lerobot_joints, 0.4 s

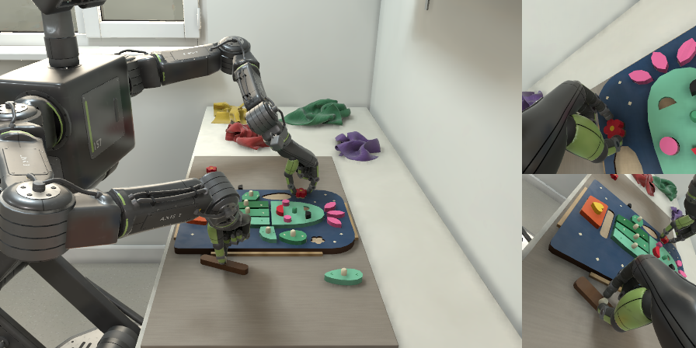R joints 87 54 -100 109 112 -51 -50, 403 -133 844, 1 0 -100, -7 100 0, 1, tips 15 35 123, 16 59 124, 6 43 72, -10 40 64, -21 39 57. L joints 98 42 -114 109 51 -72 99, 525 194 847, 0 0 -100, -94 -35 0, 14, tips 15 -27 124, 15 -66 125, 6 -45 63, -11 -43 55, -22 -42 51. Torso joints 354. Base. Camera 646 -957 1433, -18 89 -43, 98 20 1
{"right_j1.pos": 87.3, "right_j2.pos": 53.6, "right_j3.pos": -100.2, "right_j4.pos": 108.8, "right_j5.pos": 112.3, "right_j6.pos": -51.4, "right_j7.pos": -50.5, "right_grip.pos": 1, "right_thumb_x.pos": 15.4, "right_thumb_y.pos": 35.4, "right_thumb_z.pos": 123.1, "right_index_x.pos": 15.9, "right_index_y.pos": 59.3, "right_index_z.pos": 123.9, "right_middle_x.pos": 6.2, "right_middle_y.pos": 43.4, "right_middle_z.pos": 72.1, "right_ring_x.pos": -9.9, "right_ring_y.pos": 40.4, "right_ring_z.pos": 64.0, "right_little_x.pos": -21.5, "right_little_y.pos": 39.3, "right_little_z.pos": 57.3, "left_j1.pos": 98.3, "left_j2.pos": 41.5, "left_j3.pos": -113.8, "left_j4.pos": 108.6, "left_j5.pos": 51.1, "left_j6.pos": -72.4, "left_j7.pos": 99.0, "left_grip.pos": 14, "left_thumb_x.pos": 14.8, "left_thumb_y.pos": -26.6, "left_thumb_z.pos": 123.9, "left_index_x.pos": 15.1, "left_index_y.pos": -66.3, "left_index_z.pos": 125.2, "left_middle_x.pos": 6.5, "left_middle_y.pos": -44.8, "left_middle_z.pos": 63.2, "left_ring_x.pos": -10.5, "left_ring_y.pos": -43.4, "left_ring_z.pos": 55.4, "left_little_x.pos": -22.3, "left_little_y.pos": -41.9, "left_little_z.pos": 50.6, "t1.pos": 354.2, "forward.pos": 0.0, "left.pos": 0.0, "turn_left.pos": 0.0}

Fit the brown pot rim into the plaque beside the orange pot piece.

{"right_j1.pos": 86.9, "right_j2.pos": 53.5, "right_j3.pos": -100.3, "right_j4.pos": 108.5, "right_j5.pos": 112.0, "right_j6.pos": -51.1, "right_j7.pos": -50.8, "right_grip.pos": 10, "right_thumb_x.pos": 15.3, "right_thumb_y.pos": 29.3, "right_thumb_z.pos": 124.8, "right_index_x.pos": 14.8, "right_index_y.pos": 65.0, "right_index_z.pos": 125.4, "right_middle_x.pos": 6.2, "right_middle_y.pos": 43.3, "right_middle_z.pos": 74.6, "right_ring_x.pos": -9.9, "right_ring_y.pos": 40.6, "right_ring_z.pos": 66.2, "right_little_x.pos": -21.2, "right_little_y.pos": 39.3, "right_little_z.pos": 59.5, "left_j1.pos": 97.7, "left_j2.pos": 41.4, "left_j3.pos": -113.9, "left_j4.pos": 108.5, "left_j5.pos": 50.5, "left_j6.pos": -72.2, "left_j7.pos": 99.4, "left_grip.pos": 0, "left_thumb_x.pos": 15.1, "left_thumb_y.pos": -35.3, "left_thumb_z.pos": 122.0, "left_index_x.pos": 16.3, "left_index_y.pos": -59.2, "left_index_z.pos": 123.9, "left_middle_x.pos": 6.5, "left_middle_y.pos": -44.8, "left_middle_z.pos": 63.2, "left_ring_x.pos": -10.8, "left_ring_y.pos": -43.7, "left_ring_z.pos": 55.2, "left_little_x.pos": -21.8, "left_little_y.pos": -41.9, "left_little_z.pos": 50.5, "t1.pos": 354.2, "forward.pos": 0.0, "left.pos": -0.1, "turn_left.pos": 0.0}
